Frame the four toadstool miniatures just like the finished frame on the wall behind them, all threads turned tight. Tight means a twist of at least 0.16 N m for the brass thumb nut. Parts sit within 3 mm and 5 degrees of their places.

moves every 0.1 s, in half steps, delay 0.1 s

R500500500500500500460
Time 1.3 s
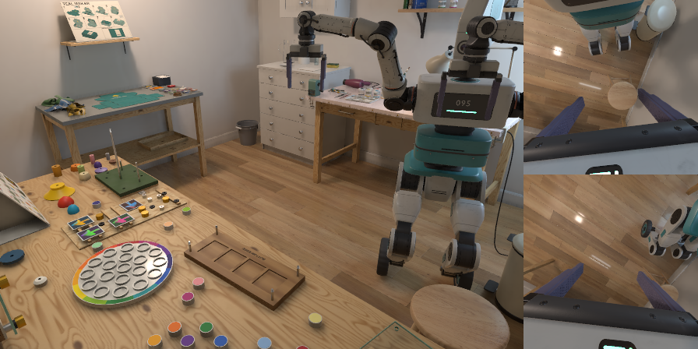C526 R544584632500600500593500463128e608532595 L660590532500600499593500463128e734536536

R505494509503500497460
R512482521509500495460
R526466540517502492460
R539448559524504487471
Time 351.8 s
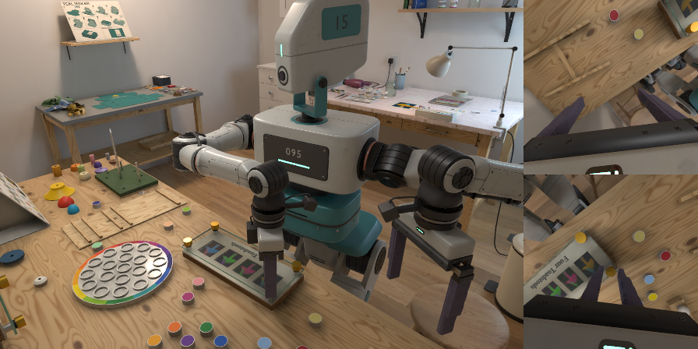C526 R501645401500600500504500400034e453585458 L568627373499600501470499595128e634584398

R500504500
hold
R500500500500500500478
hold
hold
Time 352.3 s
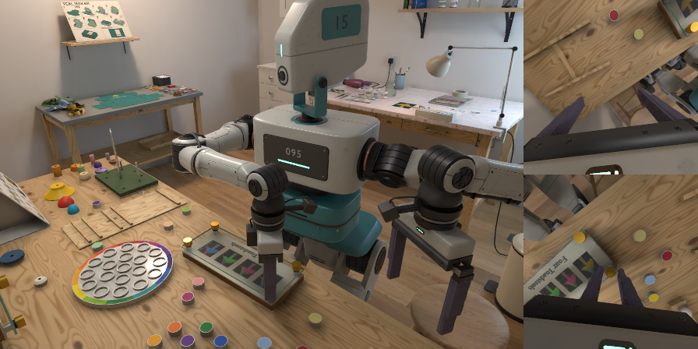C526 R501645401500600500504500400023e453586458 L568627373499600501470499595128e634584398

hold
hold
hold
R500500500500530500500
R500500500500558500500
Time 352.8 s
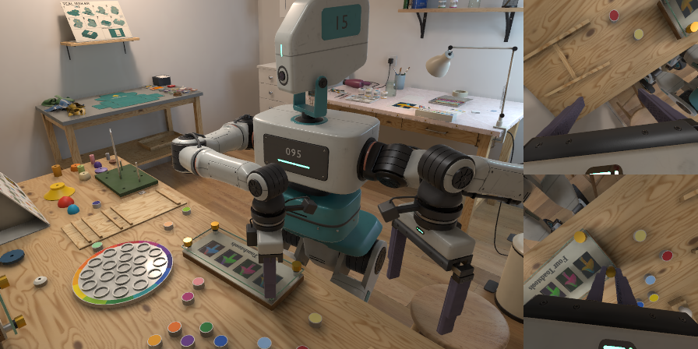C526 R501645401500600500501500400021e453585458 L568627373499600501470499595128e634584398

R501500498500568500500
R501500498498572499500
R501500498498572499500
R498500499500566500500
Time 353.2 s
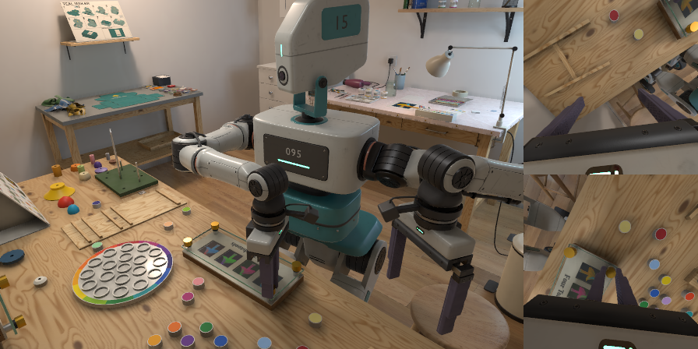C526 R501645401500600500447500416022e453585458 L568627373499600501470499595128e634584398

R498500499500540500500
hold
R500500500500504500500
hold
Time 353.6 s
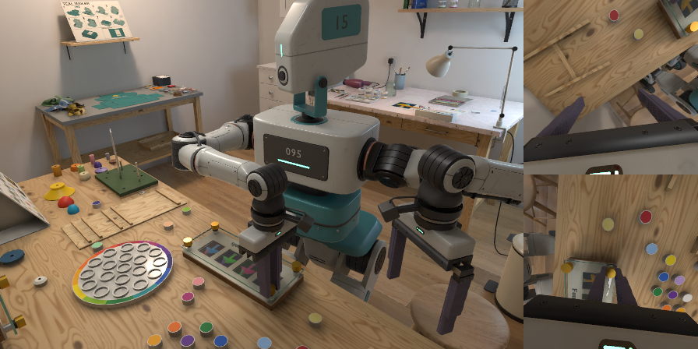C526 R501645401500600500433500426021e453584458 L568627373499600501470499595128e634584398

R500500500500506500500
R500500500500528500500
R500500500500546500500
R500500500500536500500
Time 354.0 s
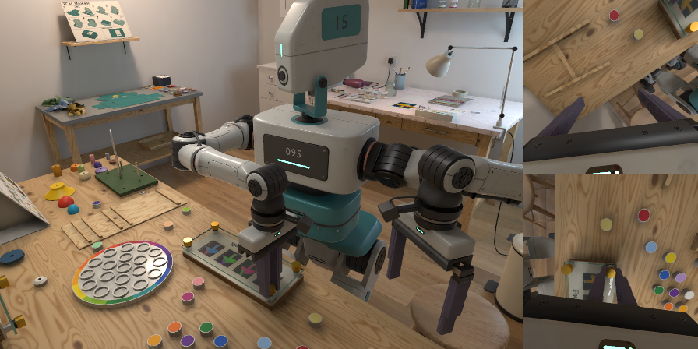C526 R501645401500600500424500435022e453584458 L568627373499600501470499595128e634584398

hold
hold
R498500499500502500510
R498500499500502500509
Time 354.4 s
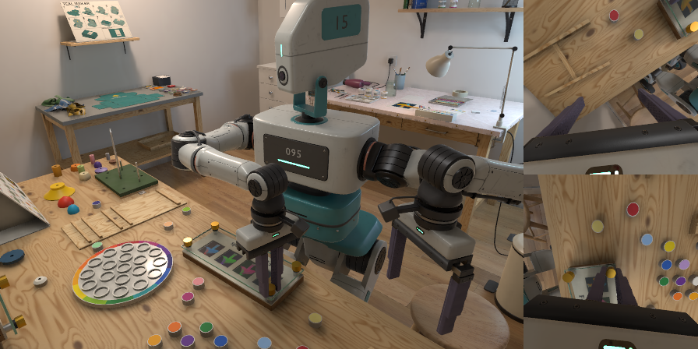C526 R501645401500600500418500443022e453584458 L568627373499600501470499595128e634584398

hold
R500500500
R502498501
R502486501
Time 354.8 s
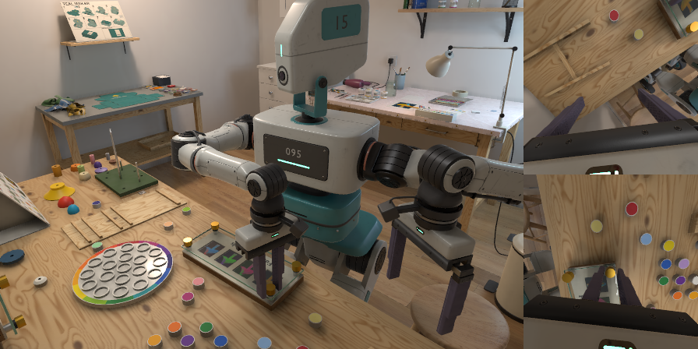C526 R501645401500600500417500444031e453584458 L568627373499600501470499595128e634584398

R499472502
R490454517
R480438535500500500529
R474428547
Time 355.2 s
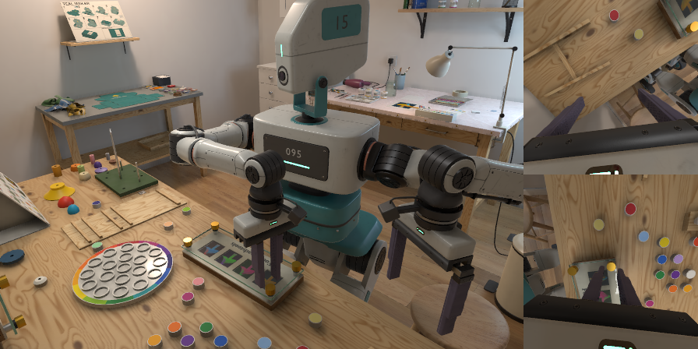C526 R498633406500600499417500444033e450579461 L568627373499600501470499595128e634584398

R470426552
R472436547e471454535
R478448538e480448535
R485464528e488462525
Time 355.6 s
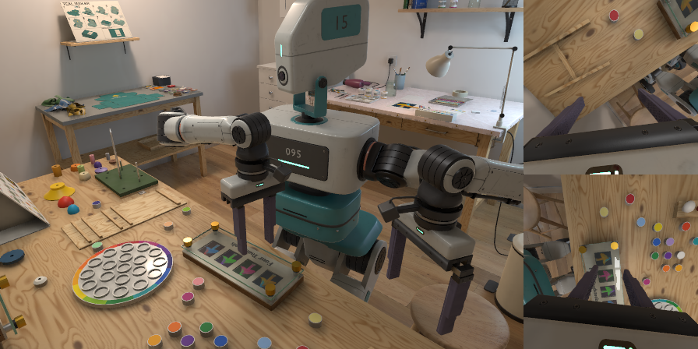C526 R492620415500600499417500444060e442569469 L568627373499600501470499595128e634584398

R490478517
R495490506
R499496502
hold
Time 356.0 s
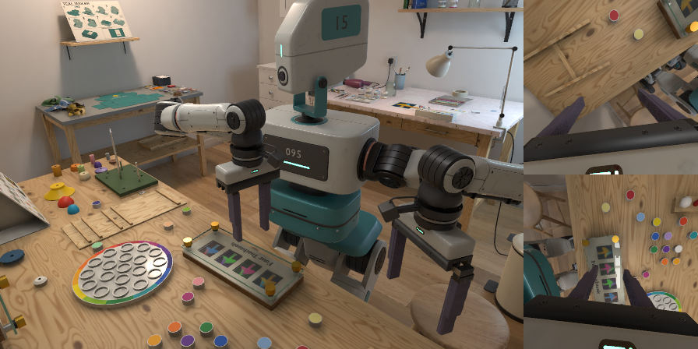C526 R492618417500600500417500444060e441567471 L568627373499600501470499595128e634584398

hold
hold
hold
hold
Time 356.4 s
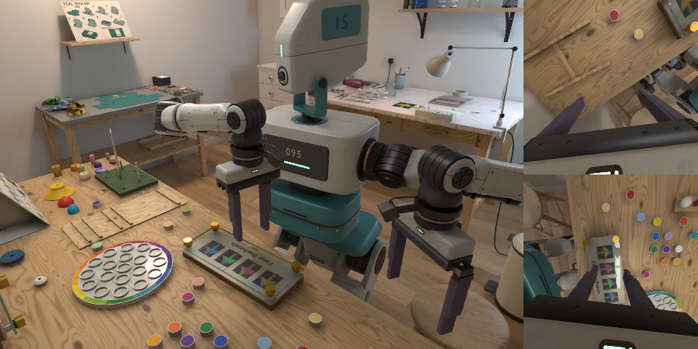C526 R492618417500600500417500444060e441567471 L568627373499600501470499595128e634584398

hold
hold
hold
hold
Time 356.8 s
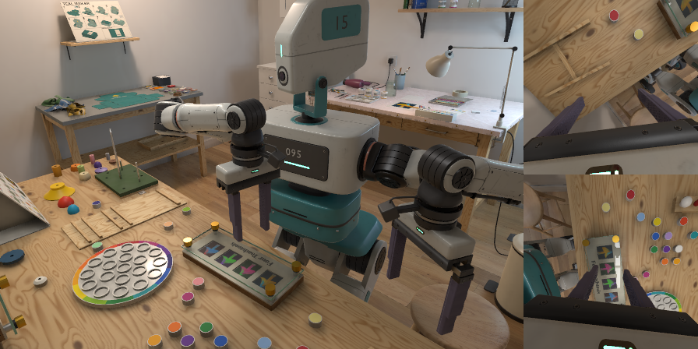C526 R492618417500600500417500444060e441567471 L568627373499600501470499595128e634584398

done
